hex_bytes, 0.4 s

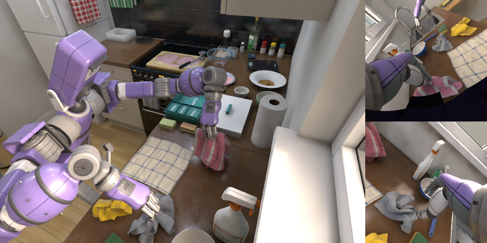R -146 581 290, 0 100 0, 96 0 -29, 55, tips 15 12 124, 21 82 125, 4 82 125, -13 82 122. L 74 575 572, 9 99 -4, 29 1 96, 0, tips 11 -44 124, 22 -48 125, 1 -52 127, -12 -47 122. Base. Camera 754, -3 66 75, 100 5 0

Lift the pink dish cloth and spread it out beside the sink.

8008008008008008006CF8008008008008008008008008008008008007FD7D47D7800800800FFF800800800800800800800800800800800800800800800
